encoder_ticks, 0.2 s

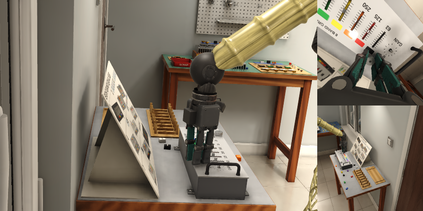R joints 121 -17 -39 98 59 -51 156, 765 -391 80, 1 0 -100, 52 85 1, 20. Torso joints 602. Camera 1751 52 517, -83 -48 -28, -52 85 7
3425,1857,1602,3158,2716,1471,3821,20,602

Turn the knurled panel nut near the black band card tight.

3422,1856,1599,3158,2710,1470,3822,35,602
